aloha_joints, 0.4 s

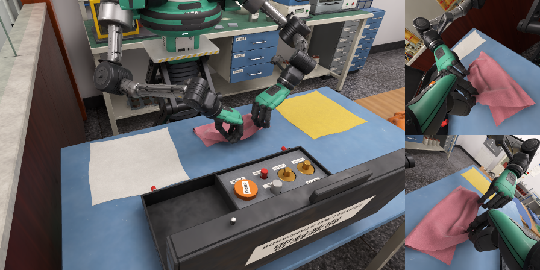R joints 35 21 -37 91 67 -80 -55, 455 -25 33, 0 4 -100, -2 100 4, 0, tips 15 49 120, 23 58 126, 5 50 123, -12 51 122, -27 53 109. L joints 44 45 -50 99 86 -68 -53, 447 108 50, 1 -2 -100, -3 100 -2, 0, tips 15 -50 120, 26 -56 126, 4 -57 125, -12 -50 121, -28 -52 109. Torso joints 281. Base. Camera 1025 -368 546, -72 33 -61, 41 91 1
[0.762, 0.780, -0.872, 1.722, 1.498, -1.194, -0.932, 0.00, 0.015, -0.050, 0.120, 0.026, -0.056, 0.126, 0.004, -0.057, 0.125, -0.012, -0.050, 0.121, -0.028, -0.052, 0.109, 0.617, 0.374, -0.640, 1.583, 1.170, -1.396, -0.961, 0.00, 0.015, 0.049, 0.120, 0.023, 0.058, 0.126, 0.005, 0.050, 0.123, -0.012, 0.051, 0.122, -0.027, 0.053, 0.109, 0.281, 0.000, 0.000, 0.000]

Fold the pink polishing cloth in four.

[0.750, 0.843, -0.846, 1.849, 1.509, -1.209, -0.853, 0.00, 0.019, -0.068, 0.109, 0.020, -0.038, 0.117, 0.004, -0.049, 0.121, -0.012, -0.050, 0.121, -0.028, -0.052, 0.109, 0.602, 0.409, -0.625, 1.719, 1.178, -1.444, -0.868, 0.00, 0.019, 0.068, 0.109, 0.020, 0.039, 0.117, 0.005, 0.048, 0.121, -0.012, 0.051, 0.122, -0.027, 0.053, 0.109, 0.281, 0.000, 0.000, 0.000]
